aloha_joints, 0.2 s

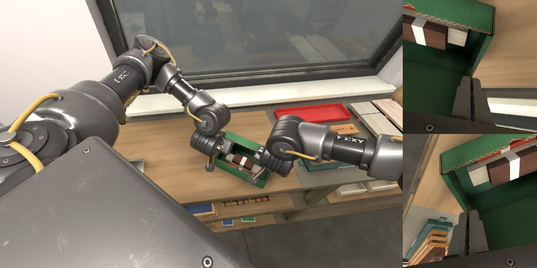R joints 85 -10 -112 88 -69 -33 8, 525 58 146, 49 5 -87, -1 100 5, 2. L joints 80 34 -116 122 -67 -62 5, 501 243 138, 62 5 -78, -15 99 -5, 2. Torso joints 852. Base. Head 38 52. Camera 108 45 742, 49 38 -78, 61 -79 0
[1.394, 0.593, -2.017, 2.130, -1.172, -1.083, 0.083, 0.02, 1.481, -0.173, -1.961, 1.529, -1.212, -0.582, 0.141, 0.02, 0.852, 0.000, 0.000, 0.000, 0.661, 0.901]

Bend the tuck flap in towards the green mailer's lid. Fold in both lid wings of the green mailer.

[1.352, 0.601, -2.047, 2.121, -1.082, -1.174, -0.012, 0.00, 1.421, -0.235, -2.063, 1.571, -1.271, -0.817, 0.296, 0.00, 0.853, 0.000, 0.000, 0.000, 0.661, 0.901]
